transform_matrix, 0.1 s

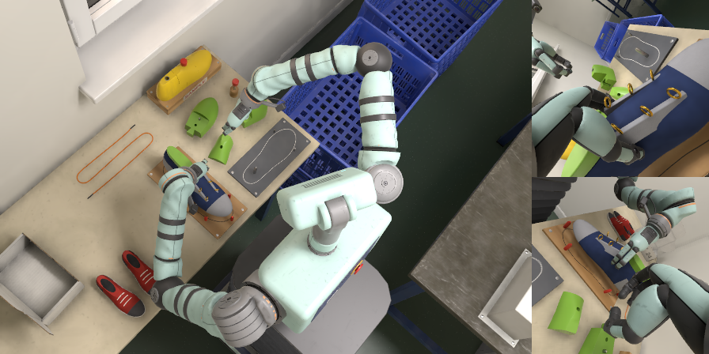R 452 -174 969, 19 1 -98, 0 100 0, 8, tips 14 25 90, 15 54 92, 5 36 62. L 439 -4 906, 26 0 -97, 0 100 0, 48, tips 13 -8 105, 18 -68 105, 4 -68 105. Base. Camera 39 414 2436, 15 -34 -93, -74 -66 12
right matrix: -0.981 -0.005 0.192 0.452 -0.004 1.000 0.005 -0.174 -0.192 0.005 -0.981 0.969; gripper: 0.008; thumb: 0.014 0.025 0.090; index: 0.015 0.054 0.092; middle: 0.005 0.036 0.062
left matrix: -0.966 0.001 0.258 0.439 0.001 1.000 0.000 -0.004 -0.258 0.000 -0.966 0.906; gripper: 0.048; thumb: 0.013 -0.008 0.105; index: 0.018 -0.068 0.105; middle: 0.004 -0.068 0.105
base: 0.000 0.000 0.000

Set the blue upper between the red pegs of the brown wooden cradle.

right matrix: -0.981 -0.005 0.192 0.451 -0.004 1.000 0.004 -0.174 -0.192 0.004 -0.981 0.969; index: 0.014 0.054 0.092; middle: 0.005 0.037 0.063
left matrix: -0.970 -0.017 0.241 0.439 -0.014 1.000 0.015 -0.002 -0.242 0.011 -0.970 0.904; gripper: 0.033; thumb: 0.012 -0.028 0.103; index: 0.018 -0.055 0.103; middle: 0.004 -0.060 0.103
